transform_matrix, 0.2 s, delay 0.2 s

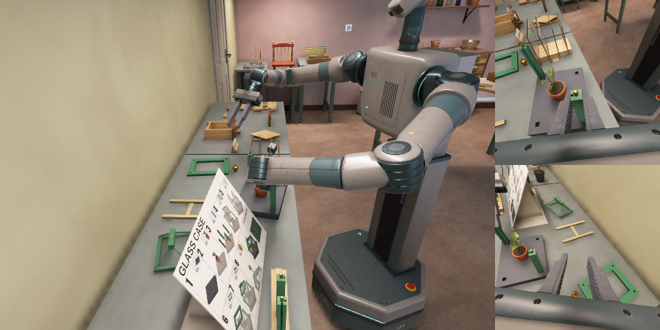R 641 -289 256, 62 44 -64, 58 -82 0, 40. L 593 58 145, -41 -64 -65, -84 54 0, 19. Base. Camera 936 887 724, -25 -84 -49, -95 30 -4
right matrix: 0.526 0.577 0.625 0.641 0.370 -0.817 0.443 -0.289 0.766 -0.002 -0.643 0.256; gripper: 0.040
left matrix: -0.349 -0.842 -0.412 0.593 -0.543 0.540 -0.644 0.058 0.764 -0.001 -0.645 0.145; gripper: 0.019
base: 0.000 0.000 0.000

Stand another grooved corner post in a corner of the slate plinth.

right matrix: 0.526 0.577 0.625 0.641 0.370 -0.817 0.442 -0.289 0.766 -0.001 -0.643 0.256
left matrix: -0.348 -0.842 -0.413 0.593 -0.543 0.540 -0.643 0.059 0.764 0.000 -0.645 0.145; gripper: 0.040
